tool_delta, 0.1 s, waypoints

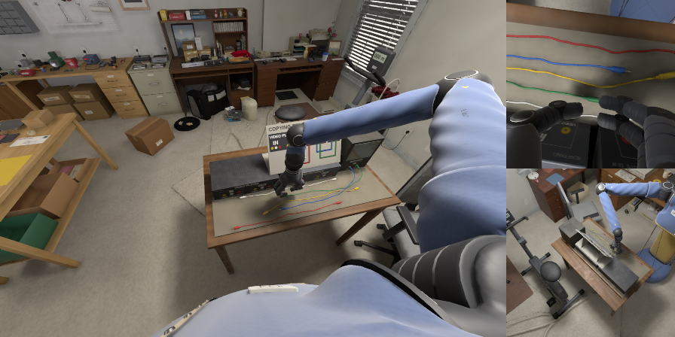R 182 748 500, 5 100 3, -95 6 -30, 22, tips 0 -23 159, 15 21 160, -15 21 160. Base. Camera 813, 0 75 66, 100 0 0

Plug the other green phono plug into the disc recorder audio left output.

R497485515508502506501i500500500m500500500 B500500500
